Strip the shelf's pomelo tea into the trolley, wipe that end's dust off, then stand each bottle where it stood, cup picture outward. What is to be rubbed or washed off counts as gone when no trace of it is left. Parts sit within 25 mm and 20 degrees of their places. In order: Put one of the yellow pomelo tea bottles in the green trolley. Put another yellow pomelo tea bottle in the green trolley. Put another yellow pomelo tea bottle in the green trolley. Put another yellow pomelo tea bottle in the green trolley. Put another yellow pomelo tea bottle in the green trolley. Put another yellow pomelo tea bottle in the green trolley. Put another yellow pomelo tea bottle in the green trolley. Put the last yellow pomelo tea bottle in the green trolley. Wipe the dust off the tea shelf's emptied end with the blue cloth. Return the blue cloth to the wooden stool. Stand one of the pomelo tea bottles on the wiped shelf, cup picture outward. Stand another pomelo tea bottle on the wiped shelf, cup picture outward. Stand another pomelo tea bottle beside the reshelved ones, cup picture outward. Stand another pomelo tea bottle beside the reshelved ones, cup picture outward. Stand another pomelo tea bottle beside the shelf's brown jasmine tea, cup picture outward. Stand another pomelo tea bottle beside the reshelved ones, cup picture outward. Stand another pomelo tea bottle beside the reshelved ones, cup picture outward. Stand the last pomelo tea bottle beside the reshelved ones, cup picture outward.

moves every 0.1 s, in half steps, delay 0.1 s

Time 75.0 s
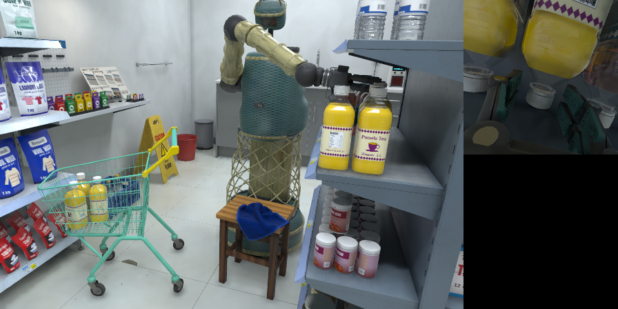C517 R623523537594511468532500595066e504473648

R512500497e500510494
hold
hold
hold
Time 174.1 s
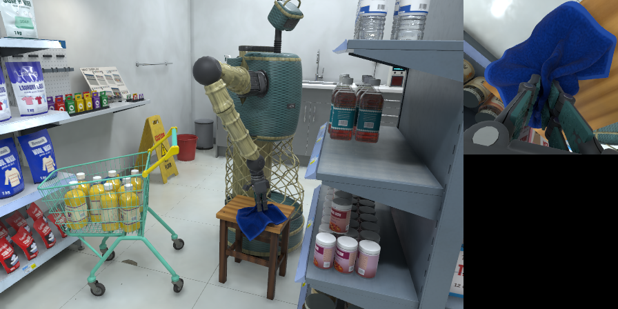C517 R540676617517598503481500598014e475517590

R498404499501502498500e461416540
R496408492501502496500e482406540
R493416484502502491500
R483436465504508483500
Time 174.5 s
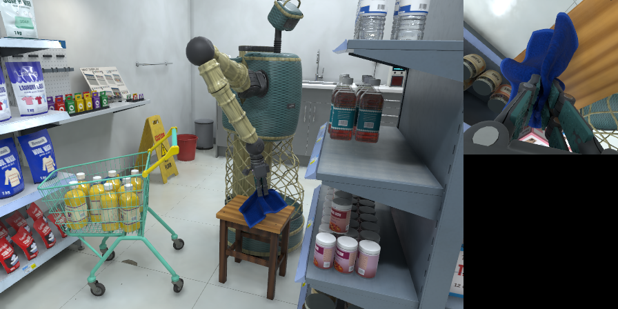C517 R539655616520598503482500598014e467499598

R472460447505512473500
R465478436504514467500
R467486430503516466500
R470484427501516464500e469500518
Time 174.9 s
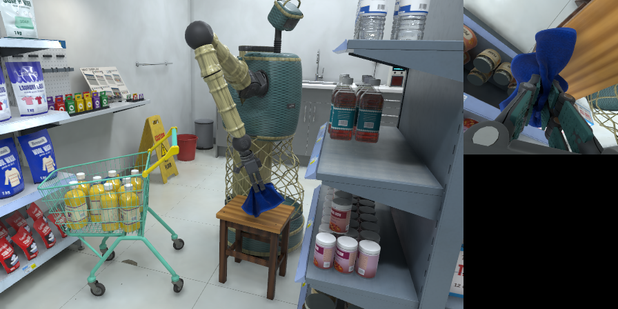C517 R533647604541591504491499600013e466483606

R471482423500516466500e462508517
R472474413499520467500
R478466405499520470500
R489456404498520477500e487496510
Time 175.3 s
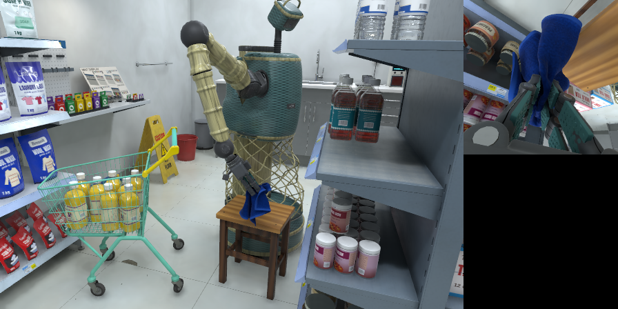C517 R527643586562578498503500600013e461483609

R499448405497518485500e498484509
R505434410496516492500e518466510
R510424420500516497500e534450513
R511416431500514500500
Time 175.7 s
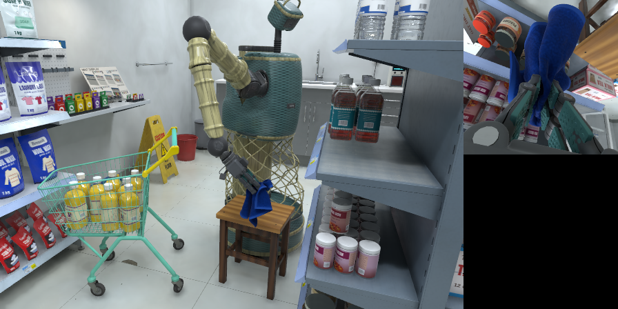C517 R526630566569572490515500599013e463478610

R509410437498512499500
R508408441498512496500e538438527
R508406444498512496500e532440530
R506404447498512499500e538440532
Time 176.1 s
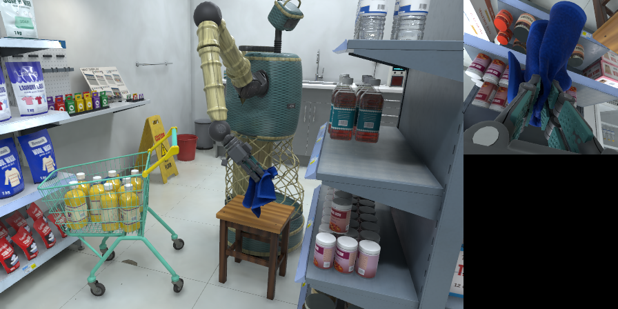C517 R528608551569571483524500597013e475461616

R507400448498512499500e540442534
R507400451500512497500e540446534
R506400453500510497500e540450534
R505402454498510496500e537454534
